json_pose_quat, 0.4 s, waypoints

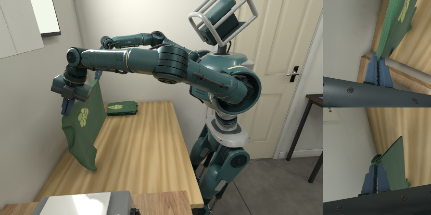R 666 -225 1170, 42 0 -91, -91 0 -42, 4. L 666 216 1171, 43 -1 -90, -90 -2 -43, 4. Base. Camera 360 803 1458, -6 -90 -44, -100 7 -2
{"right": {"position": [0.666, -0.225, 1.170], "rotation": [0.151, -0.690, 0.691, -0.151], "gripper": 0.004}, "left": {"position": [0.666, 0.216, 1.171], "rotation": [0.153, -0.695, 0.684, -0.161], "gripper": 0.004}, "base": [0.000, 0.000, 0.000]}

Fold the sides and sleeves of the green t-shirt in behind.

{"right": {"position": [0.675, -0.225, 1.198], "rotation": [0.178, -0.682, 0.687, -0.179], "gripper": 0.000}, "left": {"position": [0.676, 0.216, 1.199], "rotation": [0.179, -0.688, 0.678, -0.187], "gripper": 0.001}}
